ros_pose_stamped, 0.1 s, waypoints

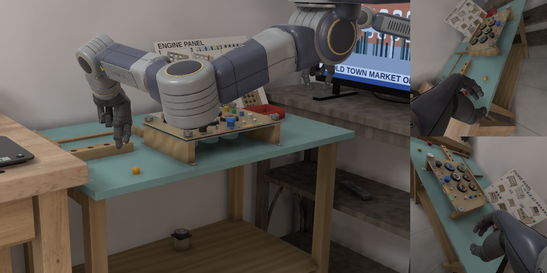R 517 -275 173, 0 0 -100, 87 50 0, 23, tips 15 27 124, 24 66 125, 6 66 126, -10 40 66, -21 39 59. L 472 420 134, 0 -1 -100, -77 64 -1, 22, tips 15 -28 125, 23 -65 125, 6 -65 125, -10 -40 66, -21 -39 60. Base. Camera -641 1024 500, 77 -58 -27, -60 -80 1
right_pose: {position: {x: 0.5166, y: -0.2747, z: 0.1729}, orientation: {x: 0.499, y: 0.866, z: 0.002, w: 0.001}}
right_gripper: {position: 0.0231}
right_thumb: {thumb_x: 0.0152, thumb_y: 0.0275, thumb_z: 0.1243}
right_index: {index_x: 0.0242, index_y: 0.0655, index_z: 0.1253}
right_middle: {middle_x: 0.0065, middle_y: 0.0656, middle_z: 0.1256}
right_ring: {ring_x: -0.0097, ring_y: 0.0402, ring_z: 0.0657}
right_little: {little_x: -0.0213, little_y: 0.0392, little_z: 0.0594}
left_pose: {position: {x: 0.4719, y: 0.4200, z: 0.1337}, orientation: {x: 0.423, y: -0.906, z: 0.004, w: 0.001}}
left_gripper: {position: 0.0218}
left_thumb: {thumb_x: 0.0146, thumb_y: -0.0284, thumb_z: 0.1246}
left_index: {index_x: 0.0235, index_y: -0.0654, index_z: 0.1253}
left_middle: {middle_x: 0.0063, middle_y: -0.0652, middle_z: 0.1253}
left_ring: {ring_x: -0.0100, ring_y: -0.0405, ring_z: 0.0659}
left_little: {little_x: -0.0214, little_y: -0.0391, little_z: 0.0597}
base: {forward: 0.0000, left: 0.0000, turn_left: 0.000}

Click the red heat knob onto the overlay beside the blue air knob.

right_pose: {position: {x: 0.5168, y: -0.2758, z: 0.1724}, orientation: {x: 0.499, y: 0.866, z: 0.005, w: -0.006}}
right_gripper: {position: 0.0243}
right_index: {index_x: 0.0241, index_y: 0.0656, index_z: 0.1252}
right_middle: {middle_x: 0.0065, middle_y: 0.0665, middle_z: 0.1251}
right_ring: {ring_x: -0.0098, ring_y: 0.0405, ring_z: 0.0655}
right_little: {little_x: -0.0211, little_y: 0.0392, little_z: 0.0595}
left_pose: {position: {x: 0.4719, y: 0.4219, z: 0.1296}, orientation: {x: 0.424, y: -0.906, z: 0.002, w: 0.002}}
left_thumb: {thumb_x: 0.0147, thumb_y: -0.0286, thumb_z: 0.1244}
left_index: {index_x: 0.0235, index_y: -0.0650, index_z: 0.1252}
left_middle: {middle_x: 0.0063, middle_y: -0.0652, middle_z: 0.1252}
left_ring: {ring_x: -0.0100, ring_y: -0.0405, ring_z: 0.0661}
left_little: {little_x: -0.0209, little_y: -0.0392, little_z: 0.0590}
base: {forward: 0.0008, left: 0.0000, turn_left: 0.000}
